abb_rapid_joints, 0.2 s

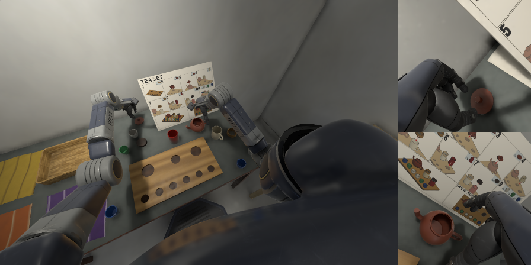R joints 53 35 -60 107 22 -87 20, 505 -238 157, -1 0 -100, 100 -3 -1, 96, tips 15 -12 123, 24 105 124, 6 106 125, -10 40 66, -21 39 59. L joints -6 59 -3 32 11 -56 -15, 725 92 93, -1 0 -100, -94 34 1, 18, tips 15 -23 124, 16 -69 125, 7 -43 74, -10 -40 66, -22 -39 59. Torso joints 584. Base. Head -25 56. Camera 97 -30 674, 50 -23 -83, -42 -91 0
T_ROB_R: MoveAbsJ [53.0,35.2,-59.6,107.4,21.8,-87.4,20.0], vmax, fine, tool0;
T_ROB_R: g_MoveTo 96.0;
T_ROB_R: Set_thumb [15.0,-12.3,123.0];
T_ROB_R: Set_index [24.0,105.4,124.4];
T_ROB_R: Set_middle [6.1,106.3,125.3];
T_ROB_R: Set_ring [-10.0,40.2,66.4];
T_ROB_R: Set_little [-21.3,39.3,59.4];
T_ROB_L: MoveAbsJ [-6.1,59.3,-2.6,32.1,11.2,-55.8,-15.3], vmax, fine, tool0;
T_ROB_L: g_MoveTo 17.7;
T_ROB_L: Set_thumb [15.4,-23.3,123.8];
T_ROB_L: Set_index [15.8,-68.6,124.7];
T_ROB_L: Set_middle [6.5,-43.4,74.0];
T_ROB_L: Set_ring [-9.6,-39.8,65.8];
T_ROB_L: Set_little [-21.8,-39.2,59.3];
Set_torso [584.3];
Set_base [0.0,0.0,0.0];
Set_head [-24.9,56.2];

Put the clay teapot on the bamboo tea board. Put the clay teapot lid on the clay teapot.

T_ROB_R: MoveAbsJ [50.1,34.1,-60.3,102.5,18.9,-82.2,21.5], vmax, fine, tool0;
T_ROB_R: Set_thumb [14.9,-12.0,123.1];
T_ROB_R: Set_index [23.6,105.5,124.3];
T_ROB_R: Set_middle [5.5,106.3,125.3];
T_ROB_R: Set_ring [-10.0,40.3,66.7];
T_ROB_R: Set_little [-21.1,39.3,59.4];
T_ROB_L: MoveAbsJ [-6.4,61.3,-2.4,25.9,11.7,-51.2,-16.5], vmax, fine, tool0;
T_ROB_L: g_MoveTo 24.9;
T_ROB_L: Set_thumb [14.8,-18.8,124.6];
T_ROB_L: Set_index [15.2,-74.4,125.4];
T_ROB_L: Set_middle [6.1,-43.9,73.8];
T_ROB_L: Set_ring [-9.6,-39.6,65.8];
